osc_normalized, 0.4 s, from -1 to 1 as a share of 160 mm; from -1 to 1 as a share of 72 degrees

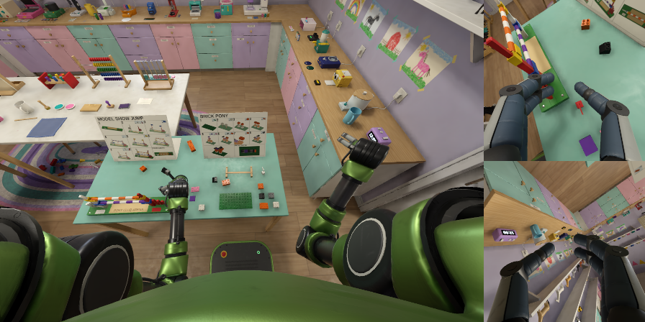R 515 -473 1155, 83 -12 -54, 37 85 38, 29, tips 0 -24 146, 12 22 147, -12 22 146. L 457 379 895, 18 75 -64, 81 -48 -33, 31, tips 0 24 145, 12 -23 147, -12 -23 147. Base. Head -2 58. Camera 101 -4 1694, 53 -2 -85, -4 -100 0

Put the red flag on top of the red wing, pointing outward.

[0.000, 0.000, 0.000, 0.000, 0.000, 0.000, 0.55, 0.000, 0.000, 0.000, 0.000, 0.000, 0.000, 0.000, 0.000, 0.000, 0.028, -0.064, -0.302, -0.059, -0.012, 0.059, 0.52, 0.000, 0.000, 0.000, 0.000, 0.000, 0.000, 0.000, 0.000, 0.000, 0.000, 0.000, 0.000, 0.000, 0.000]
